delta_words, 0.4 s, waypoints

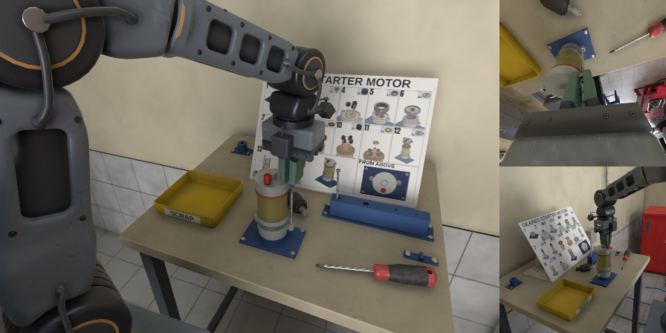R 62 304 475, -1 100 0, 82 0 -57, 8. Base. Camera 471, -3 51 86, 100 6 0

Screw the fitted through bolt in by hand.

R up 1 away 1 open 12 B500500500
